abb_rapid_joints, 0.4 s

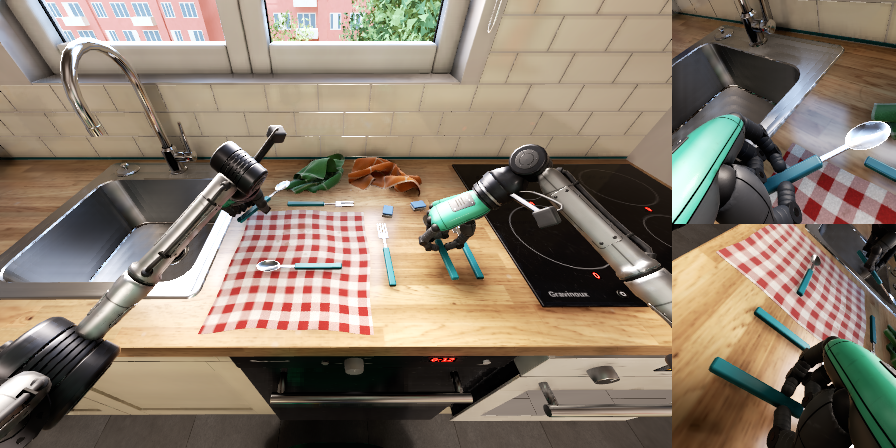R joints 43 46 -29 92 88 -91 -62, 475 -220 177, 0 -3 -100, 0 100 -3, 3, tips 17 34 106, 19 58 108, 7 45 62, -10 43 56, -22 42 51. L joints 43 27 -36 104 8 -102 95, 572 180 209, 28 -22 -93, -54 -84 4, 3, tips 18 -34 106, 18 -59 108, 6 -45 63, -10 -43 56, -22 -41 51. Torso joints 290. Base. Head 0 39. Camera 120 0 590, 73 0 -69, 0 -100 0
T_ROB_R: MoveAbsJ [42.6,45.7,-29.4,92.3,88.1,-90.7,-62.1], vmax, fine, tool0;
T_ROB_R: g_MoveTo 3.2;
T_ROB_R: Set_thumb [17.1,33.5,106.0];
T_ROB_R: Set_index [18.8,58.3,107.9];
T_ROB_R: Set_middle [6.6,45.2,62.3];
T_ROB_R: Set_ring [-10.0,43.4,55.7];
T_ROB_R: Set_little [-21.8,41.7,51.3];
T_ROB_L: MoveAbsJ [43.2,26.7,-35.9,104.2,7.9,-102.2,95.0], vmax, fine, tool0;
T_ROB_L: g_MoveTo 3.4;
T_ROB_L: Set_thumb [17.8,-33.5,106.0];
T_ROB_L: Set_index [18.2,-58.5,107.8];
T_ROB_L: Set_middle [6.5,-45.4,62.9];
T_ROB_L: Set_ring [-10.2,-43.3,55.9];
T_ROB_L: Set_little [-21.9,-41.4,51.1];
Set_torso [290.0];
Set_base [0.0,0.0,0.0];
Set_head [0.0,38.9];

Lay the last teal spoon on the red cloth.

T_ROB_R: g_MoveTo 0.0;
T_ROB_R: Set_thumb [17.1,39.4,103.1];
T_ROB_R: Set_index [20.2,49.4,102.9];
T_ROB_R: Set_middle [6.6,44.4,62.8];
T_ROB_R: Set_ring [-10.2,43.7,55.4];
T_ROB_R: Set_little [-21.0,40.8,52.1];
T_ROB_L: MoveAbsJ [37.2,32.8,-33.4,114.8,15.7,-97.0,86.1], vmax, fine, tool0;
T_ROB_L: g_MoveTo 0.0;
T_ROB_L: Set_thumb [17.8,-34.5,105.0];
T_ROB_L: Set_index [19.2,-54.5,105.8];
T_ROB_L: Set_middle [6.5,-44.4,63.9];
T_ROB_L: Set_ring [-10.2,-42.4,56.9];
T_ROB_L: Set_little [-21.5,-41.5,51.9];
Set_head [0.2,39.0];
